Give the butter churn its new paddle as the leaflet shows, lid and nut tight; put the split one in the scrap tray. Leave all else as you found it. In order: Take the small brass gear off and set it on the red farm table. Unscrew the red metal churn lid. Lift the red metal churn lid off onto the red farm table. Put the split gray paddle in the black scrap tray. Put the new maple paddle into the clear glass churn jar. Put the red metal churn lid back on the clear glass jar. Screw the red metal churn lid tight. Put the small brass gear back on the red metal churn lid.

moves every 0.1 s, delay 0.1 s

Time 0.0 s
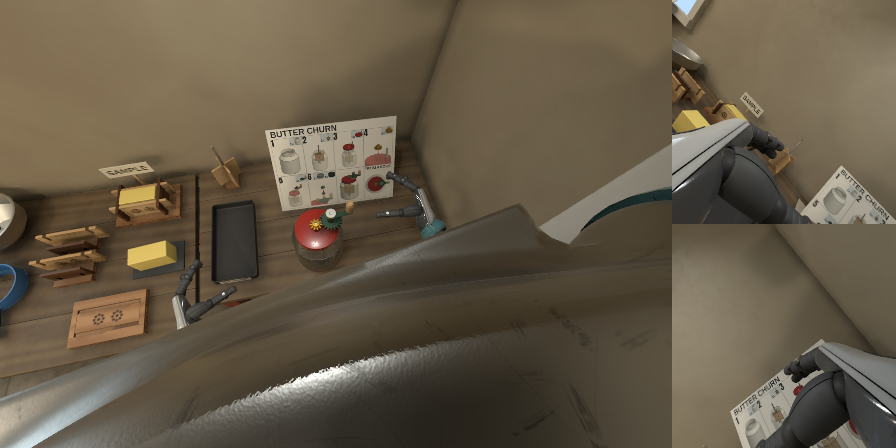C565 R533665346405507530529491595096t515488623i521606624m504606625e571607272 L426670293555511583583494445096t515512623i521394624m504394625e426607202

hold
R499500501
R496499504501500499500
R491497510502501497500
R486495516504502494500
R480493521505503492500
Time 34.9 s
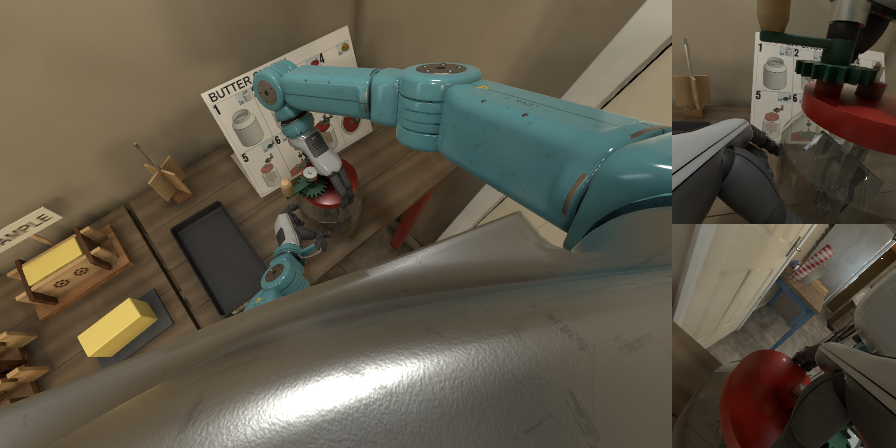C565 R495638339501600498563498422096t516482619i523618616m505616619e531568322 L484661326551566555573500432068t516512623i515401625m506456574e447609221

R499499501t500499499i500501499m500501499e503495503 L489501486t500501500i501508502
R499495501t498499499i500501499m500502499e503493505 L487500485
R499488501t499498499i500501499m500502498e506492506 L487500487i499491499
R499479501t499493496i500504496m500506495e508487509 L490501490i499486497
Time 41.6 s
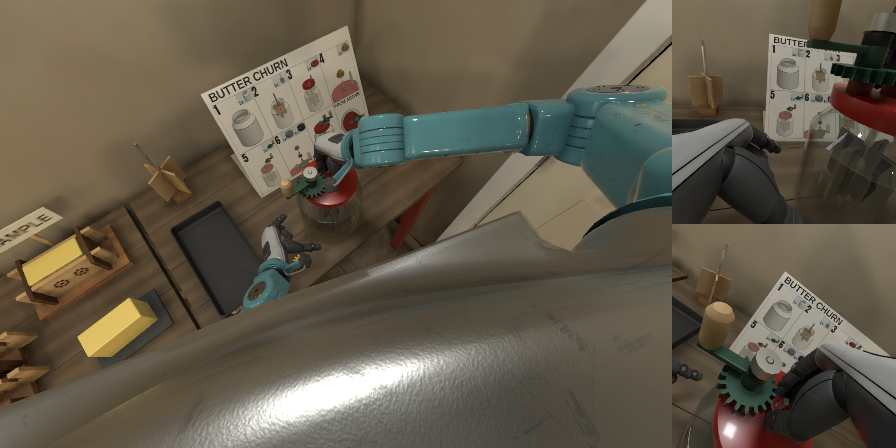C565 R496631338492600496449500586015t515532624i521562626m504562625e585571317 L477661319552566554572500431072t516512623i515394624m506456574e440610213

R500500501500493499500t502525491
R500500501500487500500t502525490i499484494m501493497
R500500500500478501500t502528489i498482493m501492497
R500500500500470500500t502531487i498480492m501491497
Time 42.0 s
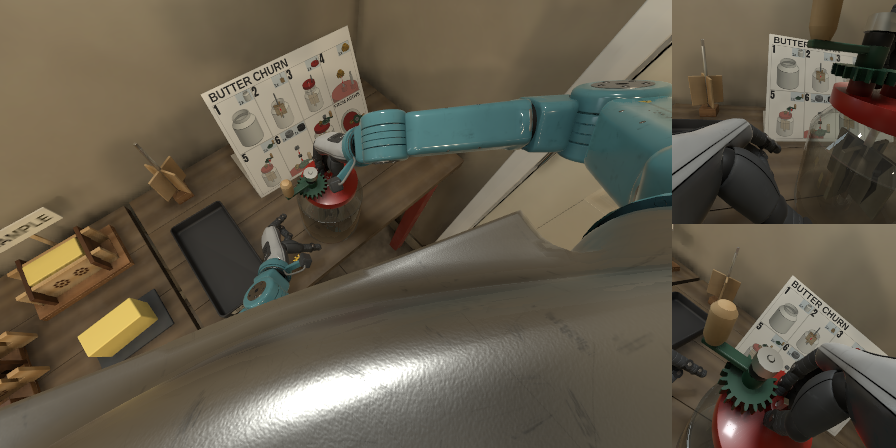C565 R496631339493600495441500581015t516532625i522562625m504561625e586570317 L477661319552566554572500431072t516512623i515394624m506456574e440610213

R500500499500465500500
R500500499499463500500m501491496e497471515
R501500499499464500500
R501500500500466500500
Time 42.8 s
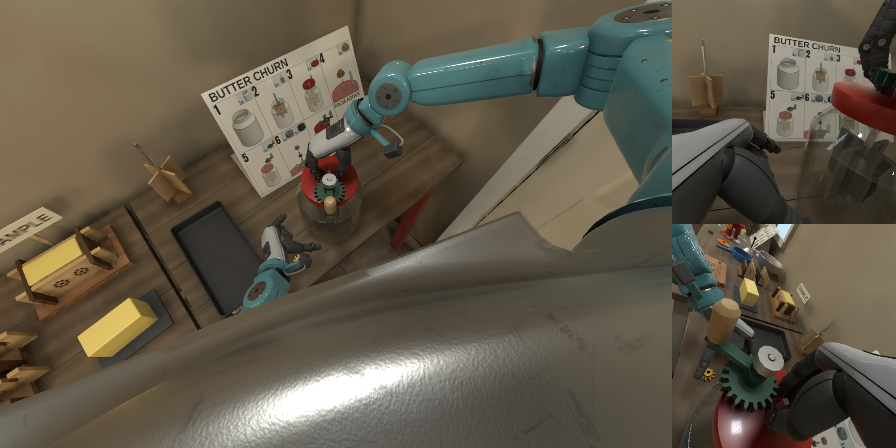C565 R497630339501600492400500493015t517533624i520563626m504562625e582555326 L477661319552566554573500431072t516512623i515394624m506456574e440610213

R500499499500455500500e466506508
R501499499500454500500t500530487i500478491m500490496
R501500499500454500500
R501500499500454500500e453500505
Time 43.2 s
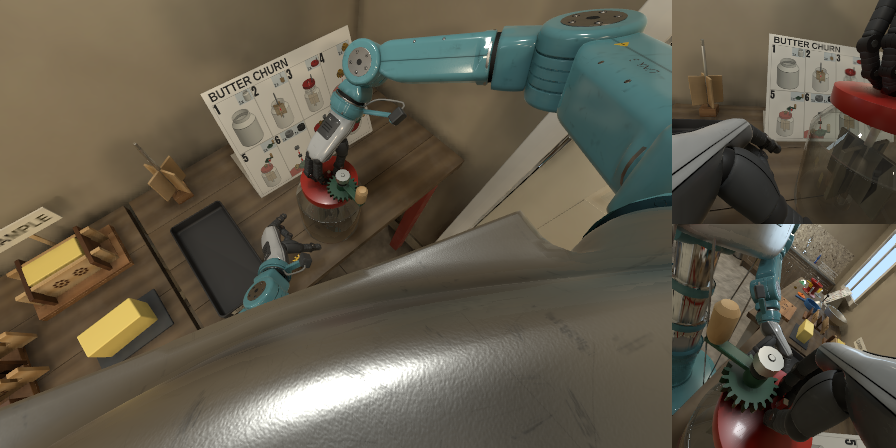C565 R497630339506600494424500435015t516533624i520563626m504562625e569558328 L477661319551566554573500431072t516512623i515394624m506456574e440610212

R500500499500453500500
R500500499501453500500
R500500499501454499500e457495497
R501500499501454499500
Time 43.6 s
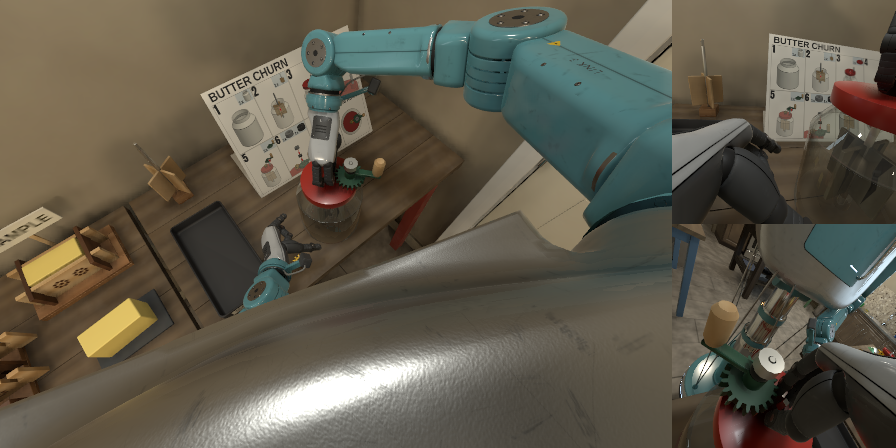C565 R497630339507600498482499402015t515532624i521562625m503562625e549558329 L477661319551566554573500431072t516512623i515394624m506456574e440610212

R501500499501453499500e467492496
R501499499501453500500
R501498499501454500500
R501497499500457499500e487490498
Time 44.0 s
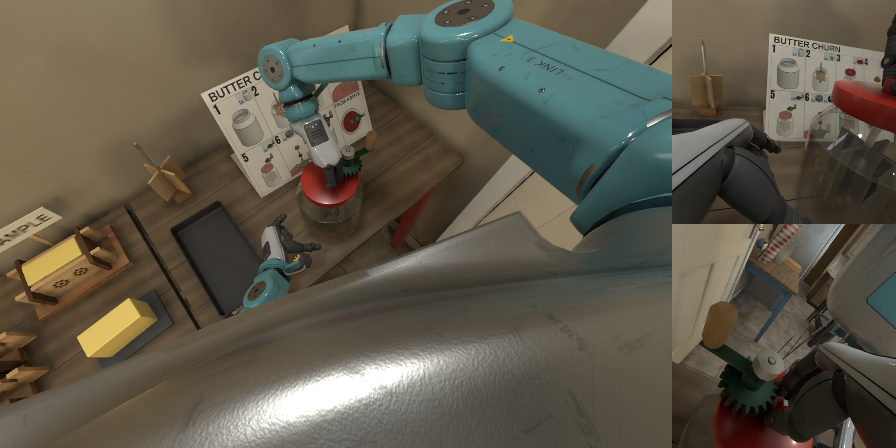C565 R497630339507600504548500412015t515532625i521561625m503561625e535555328 L477661319552566554573500431072t516512623i515394624m506456574e441610212

R501496499500462499500
R501496500501469500500
R500497499501477500500
R500498499501486500500
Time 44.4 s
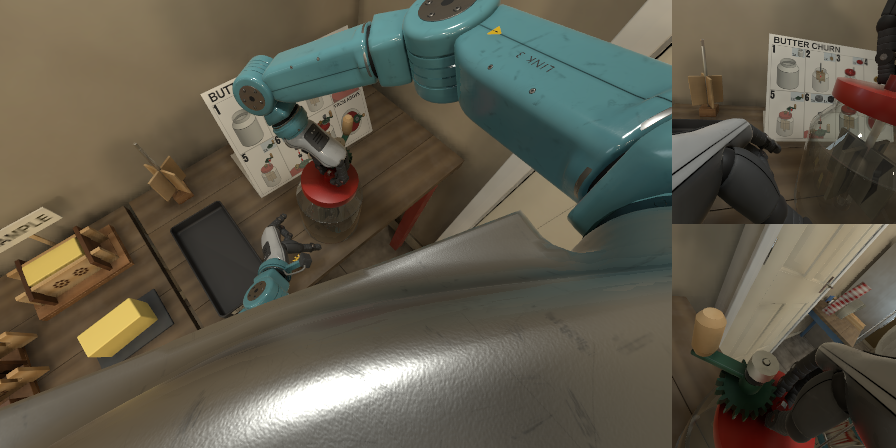C565 R497629339504600507587500451015t514532624i522561625m504562625e532552328 L477661319552566554572500431072t516512623i515394624m506456574e440610213

R500498499500494500500
hold
hold
hold
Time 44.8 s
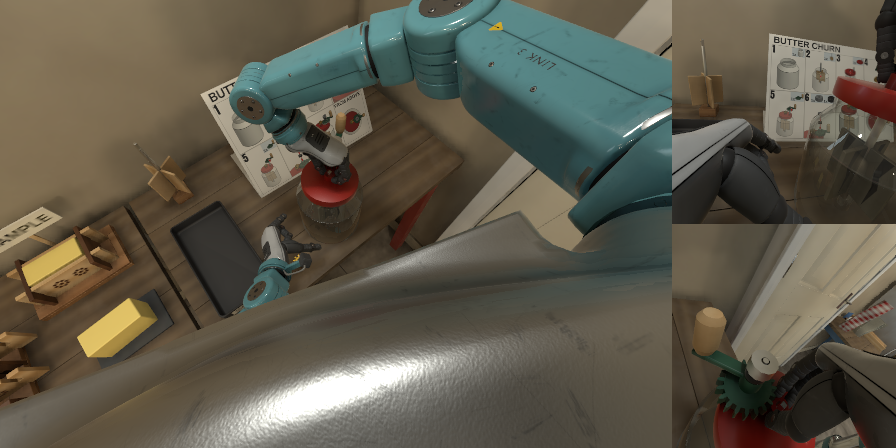C565 R497629339503600507593500463015t514532624i522561625m504562625e532551328 L477661319552566554572500431072t516512623i515394624m506456574e440610212

R500496498502500500500
R500494498503500500500
R500490498503500500500t504531487i498480492
R500489499504500499500
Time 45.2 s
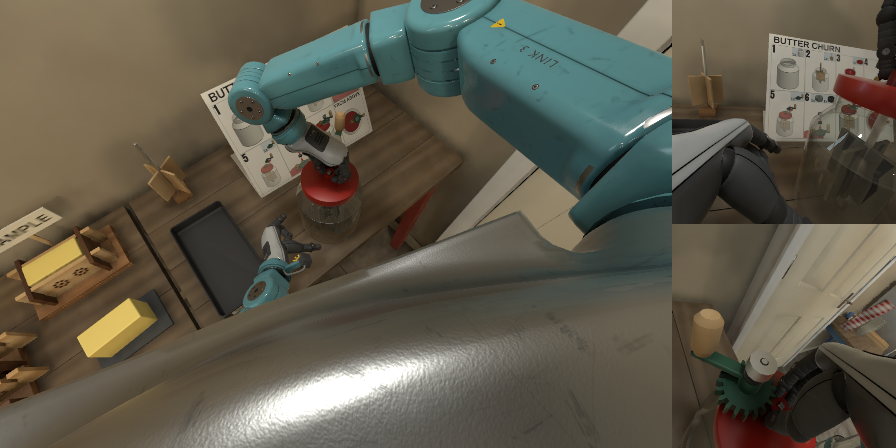C565 R497627339503599510593500463015t514532624i522561625m504562625e532550328 L477661319552566554572500431072t516512623i515394624m506456574e440610212

R500492499
R500496500
R500497500
hold
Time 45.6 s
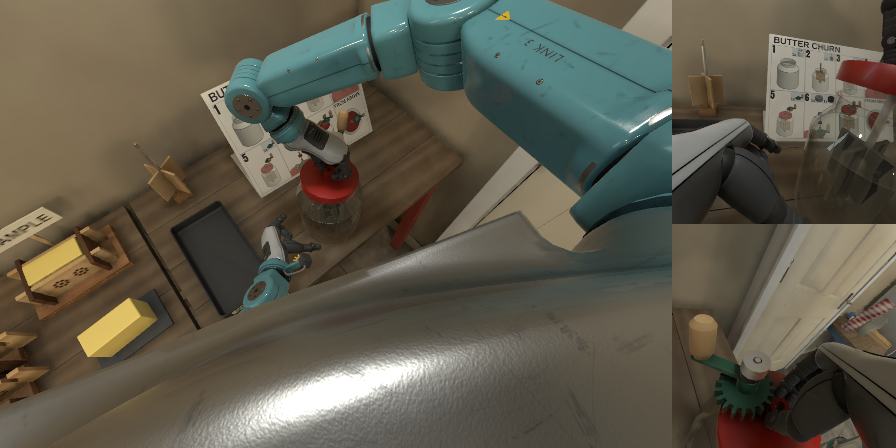C565 R497625339504599512593501463015t514532624i519562626m503562625e532549329 L477661319552566554572500431072t516512623i515394624m506456574e440610213

R500497500501500500500
R500496500502500500500
R500493500503500499500
R499491499504500499500
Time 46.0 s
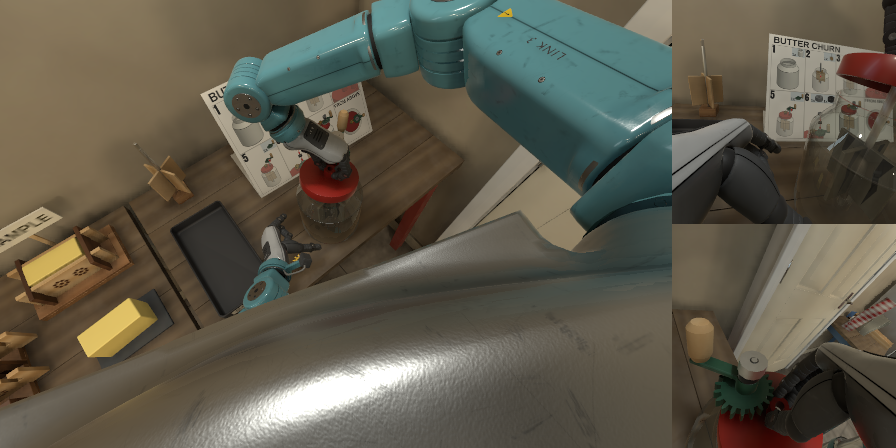C565 R497624339504599514593501463015t514532624i519562626m503562625e532548329 L477661319552566554572500431072t516512623i515394624m506456574e440610213

R499491499504500499500
hold
hold
hold
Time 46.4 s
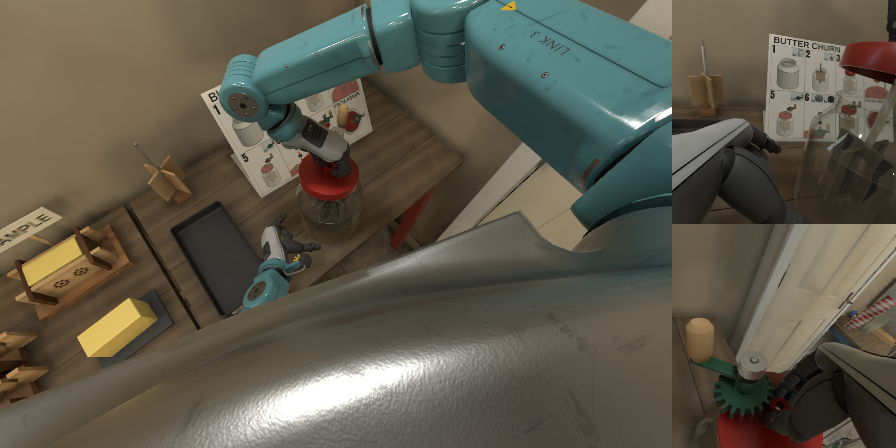C565 R497621339505598518593501463015t514532624i519562626m503562625e532547329 L477661319552566554572500431072t516512623i515394624m506456574e440610213

R500496499501501500500
R500493499501502500500
R500490500500503500500
R500488500500505500500e501492501
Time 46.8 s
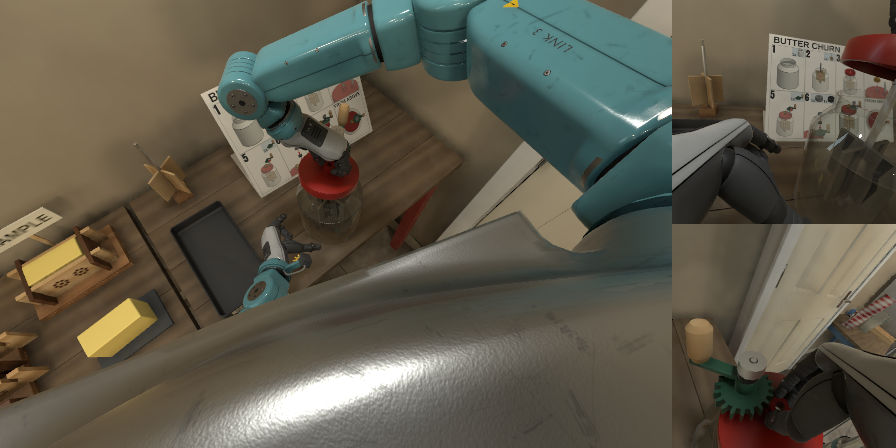C565 R497620339506598518592502461015t514532624i519562626m503562625e533546330 L477661319552566554572500431072t516512623i515394624m506456574e440610213

R500486500500507500500e501491502
R500484500500508500500e501492502
R499485500500508500500e502494501
R499486500500507500500e501494501
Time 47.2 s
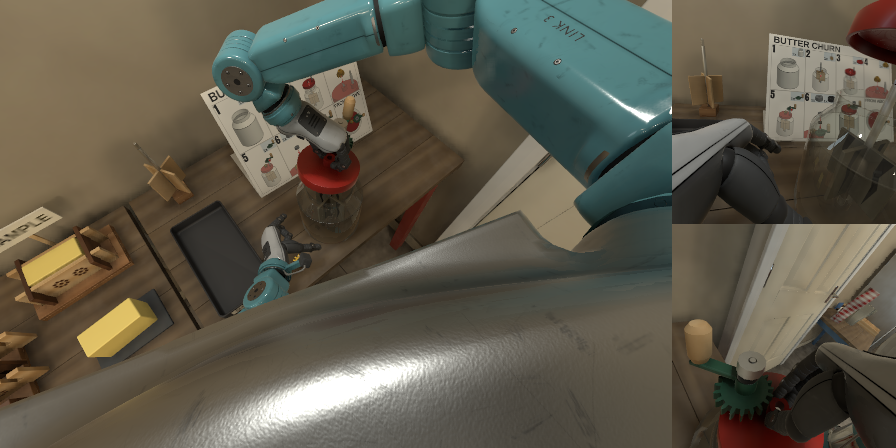C565 R497614339507598517588502452015t514532624i519562626m503562625e533543330 L477661319552566554572500431072t516512623i515394624m506456574e440610213

R500489499501506500500e502495501
R500491500501505500500e501496501
hold
hold
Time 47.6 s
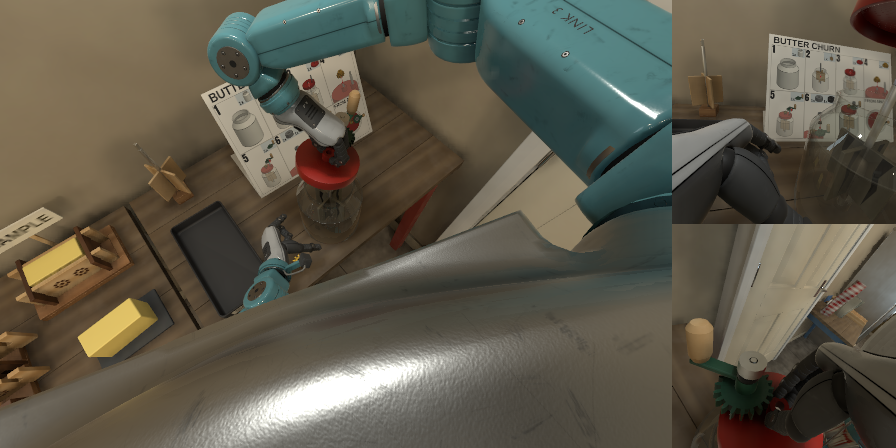C565 R497611339509598517583502445015t514532624i519562626m503562625e534541331 L477661319552566554572500431072t516512623i515394624m506456574e440610213

hold
R506499504500501500500 Lt500490502i500505502
R512499509500503500500 L500498500t500484502i500511502
R519498514500504500500e511491505 L498489500500501500500t500485501i500511501
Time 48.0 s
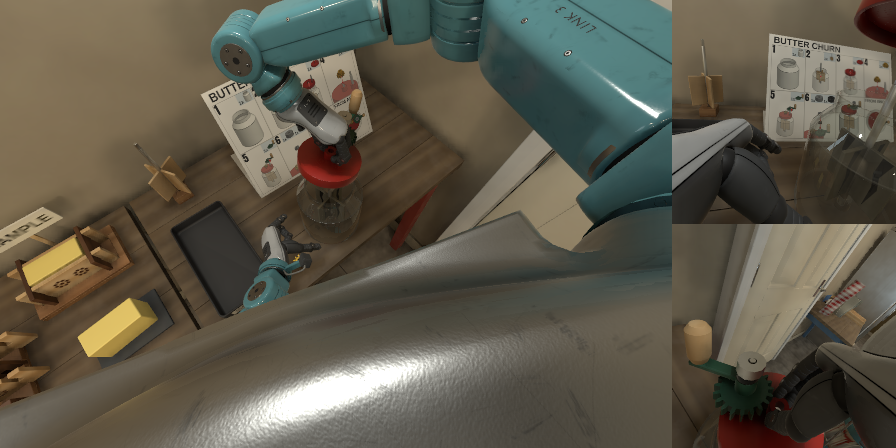C565 R498611341509598517583502444015t514532624i519562626m503562625e535541331 L477661319552566554572500431066t516508624i515397625m506456574e441610213

R523498517500504499500e515487504 L496478500500503500500t499489500i499512500
R526498520501505499500e519492504 L494465499501505500500t499491499i500511499
R528499521500506500500e521497504 L493455499501507499500t499488500i500512500
R530499522500507500500e522497503 L494450500501507499500t500487500i500513500
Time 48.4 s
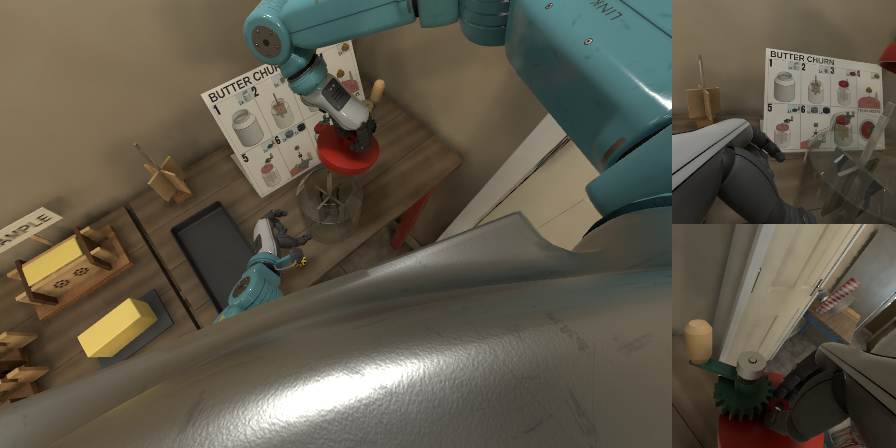C565 R509610348510598516578502438015t514532624i519562626m503562625e542538333 L475649318554566552569500428043t515492624i515413625m506456574e434609212

R529498522501506500500 L496449502501507499500t500489500i500513500
R525498520501505500500 L504453507501503499500t500491500i500512500
R521499516500505500500 L514459513501498499500t500492500i500505500e509503520
R517499512500504499500 L524469519500493499500t500498500i500504500e530507524
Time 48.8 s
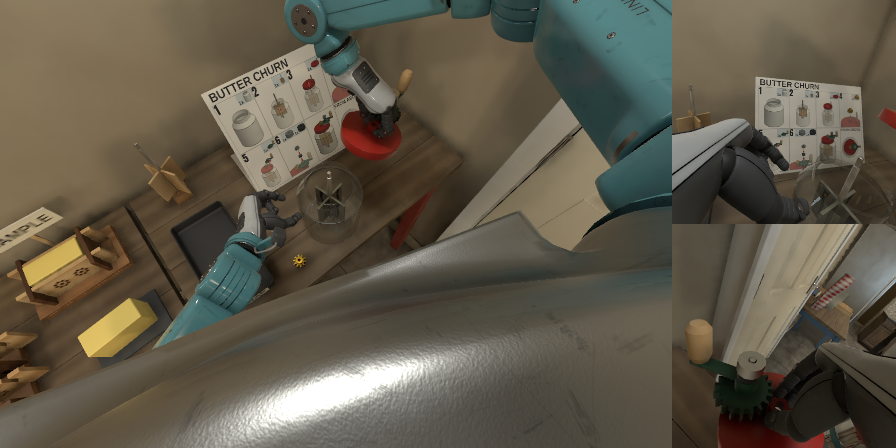C565 R520611357511598515573502431015t514532624i519562626m503562625e550538334 L476629320558564549564500423022t515479625i515428625m506456574e423607216

R513499509501502499500 L528480522500490500500t500497500i500503500e544506524
R506498505 L525487519500490500500t501489497i501513497m500500499e542503519
L519491513500493500500t500498500i500501500m500501500
L510496507501496500500t501490498i501509498m500500499
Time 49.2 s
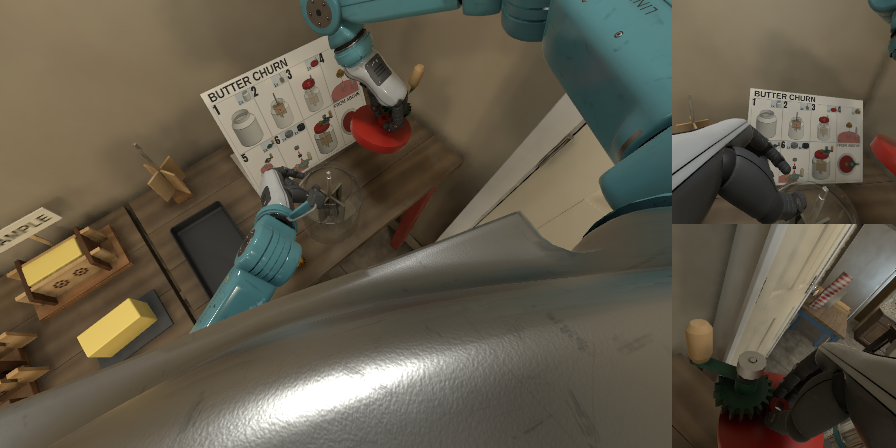C565 R525610360512598515571502429015t514532625i519562626m503562625e553538334 L486620329552564556573500432011t515472624i516435624m506456574e438609225

Lt499504501i499495501m500500501
Lt500504501
hold
Rt503530487i501478491 L500501500i500498501
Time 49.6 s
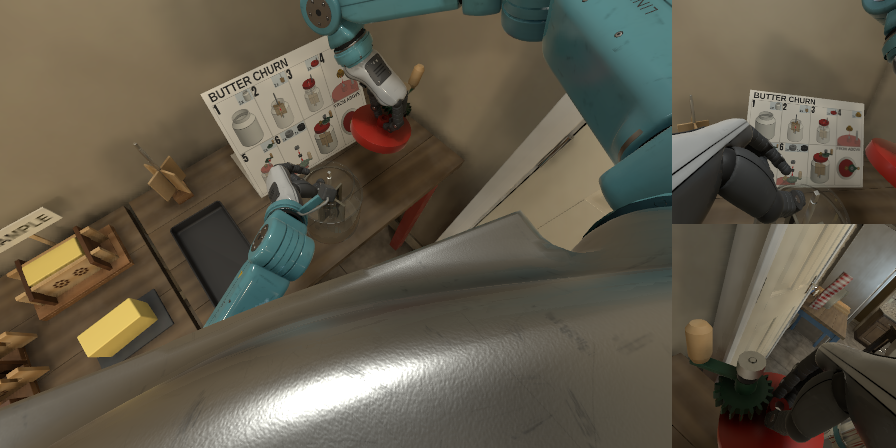C565 R525610360512598515571502429015t514532625i519562626m503562625e553538334 L488620330551564558575501434014t515473624i515433625m506456574e442609227

L504507505499500500500t500501500
L508513510
L511516514e503497515
L512516515e498496521
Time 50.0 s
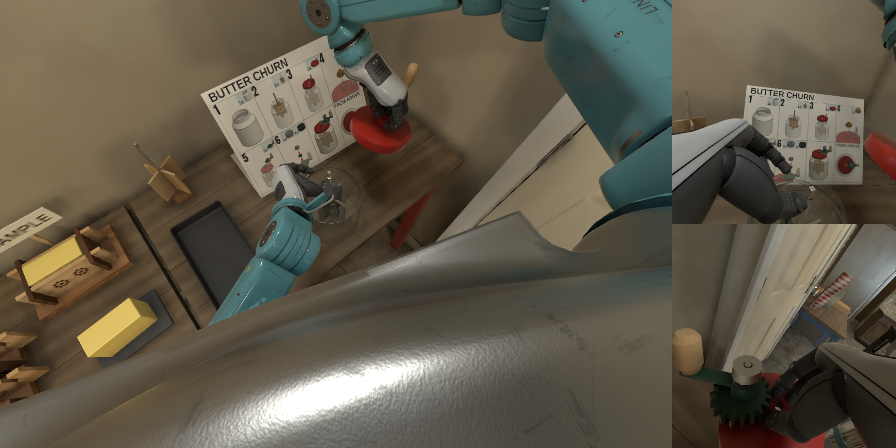C565 R525610360512598515571502429014t513532624i524560625m504562625e553538334 L490624333551564557575500434016t515475625i515431626m506456575e444609229

Rt505529488i497486494m501484493 L510515513e496495521
L509512509e496495518
L505506505
Rt503526489i496484492m502482492
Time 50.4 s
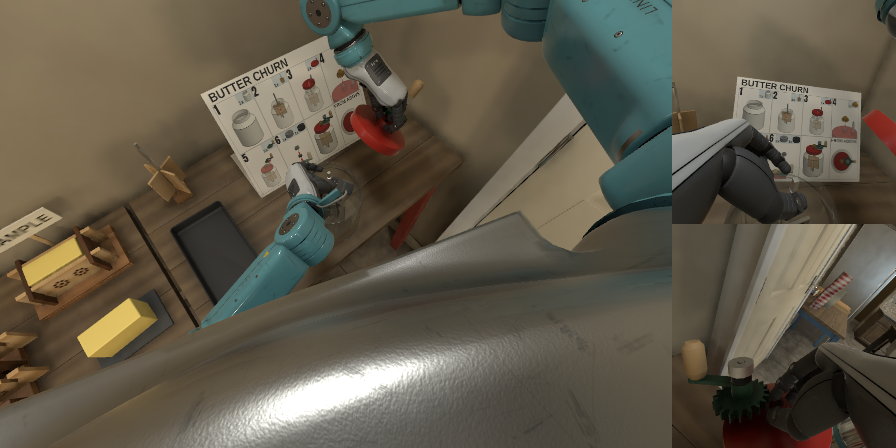C565 R525610360512598515571502429010t515537623i524557625m502565626e553538334 L495629338550564558575500434016t515475625i515432626m506456575e443607237

hold
hold
R501504501t501526489i499482492m503485495
R503512503500500499500m503484494
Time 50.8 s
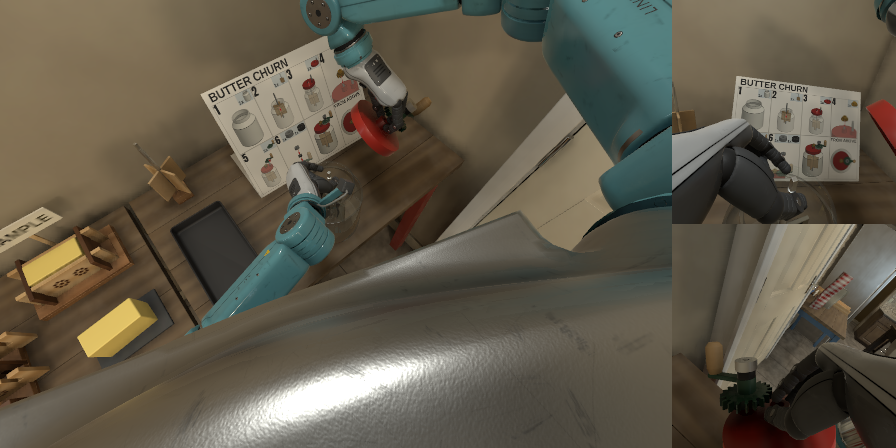C565 R525611360512598515571502429010t519536624i520558625m502563625e553538334 L495629338551564558575500434016t515475625i515432626m506456575e443607238

R506522504501499497500t496526488i500483492
R508531506501498496500
R511540506501497496500t494527488
R514546506502497495500e486527494
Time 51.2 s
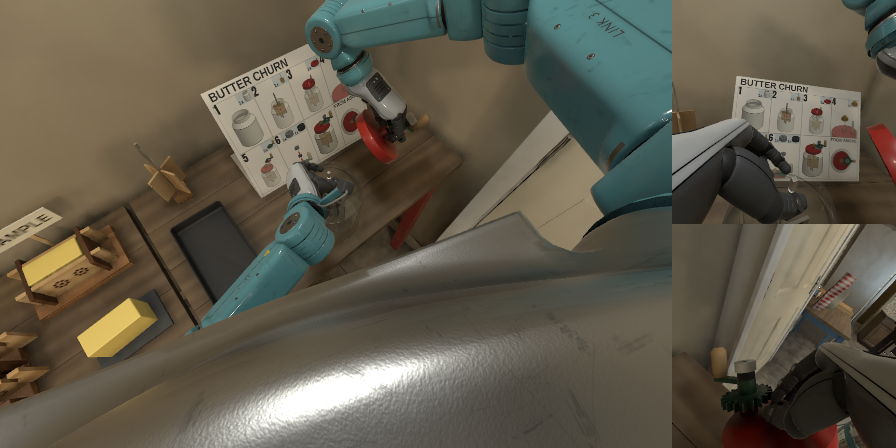C565 R528622362516598515572499431009t520536624i521557625m503563625e550544333 L495629338551564558575500434016t515475625i515432626m506456575e443607238

R516548504503497495500e485529493
R516545503503497495500e486531490
R515539501502497496500t494526488e488529490
R513533499502498497500e490525490
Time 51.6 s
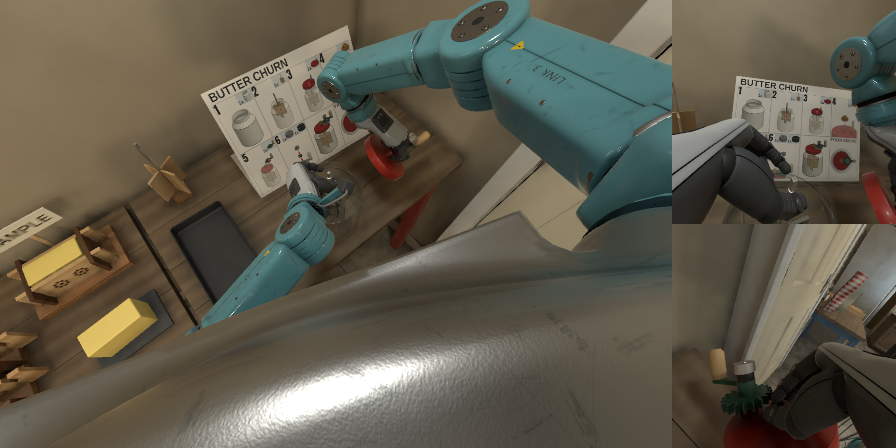C565 R535643364522596519575496434010t519536624i521557625m503563625e544557329 L495630338551564557575500434016t515475625i515432626m506456575e443607238

R510524499502499497500e492519491
R507516499501499498500m502483492e495515493
R505509499501499499500e500510496
R503505499e501506498
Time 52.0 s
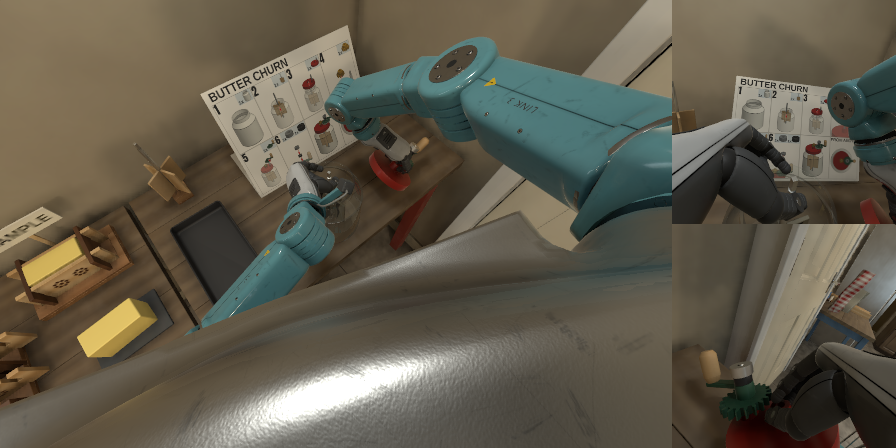C565 R539653364524595520576494435010t516535624i521557625m504565626e540566325 L495629338551564557575500434016t515475625i515432626m506456575e443607238

Ri500489495m501481491
Ri500502501m501478490
Rt500523491i500499500m501479491
hold
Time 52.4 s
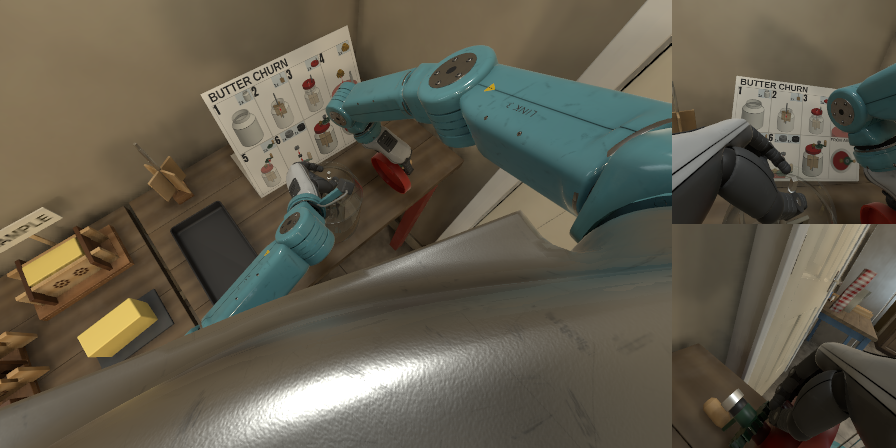C565 R540654364525595521576495435005t512537623i520545619m505568627e541568324 L495630338551564557575500434016t515475625i515432626m506456575e443607238

hold
Rt502524490i500497498m499478490
hold
R500501500e503506500
